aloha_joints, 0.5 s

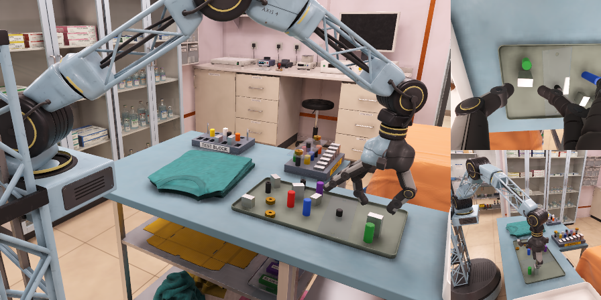R joints 62 52 9 72 -7 58 -138, 513 -683 104, 1 4 -100, 9 99 4, 44, tips 0 -35 176, 30 125 157, 0 33 178, -30 125 157. Torso joints 504. Base. Camera -392 -756 537, 81 47 -34, 50 -86 0
[1.090, 0.909, 0.165, 1.255, -0.114, 1.013, -2.401, 0.29, 0.000, -0.035, 0.176, 0.030, 0.125, 0.157, 0.000, 0.033, 0.178, -0.030, 0.125, 0.157, 0.504, 0.000, 0.000, 0.000]

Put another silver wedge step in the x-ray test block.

[1.083, 0.938, 0.156, 1.258, -0.122, 0.981, -2.387, 0.29, 0.000, -0.035, 0.176, 0.030, 0.125, 0.157, 0.000, 0.033, 0.178, -0.030, 0.125, 0.156, 0.504, 0.000, 0.000, 0.000]
